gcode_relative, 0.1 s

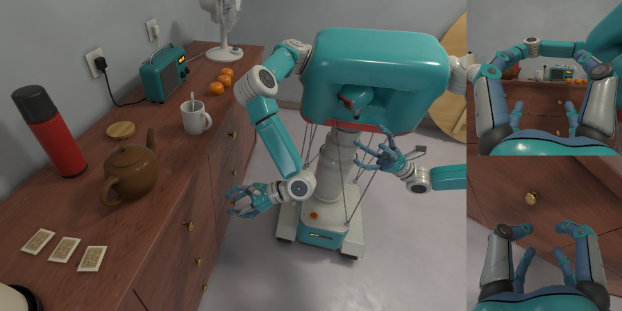R 567 -350 144, 12 -84 -53, -97 1 -24, 46, tips 0 -30 123, 30 0 123, 0 30 123, -30 0 123. L 312 14 252, 0 -86 52, -66 39 65, 111, tips 0 63 123, 62 0 123, 0 -62 123, -62 0 123. Camera 1022 -208 770, -71 -22 -67, -28 96 -2

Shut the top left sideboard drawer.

M2
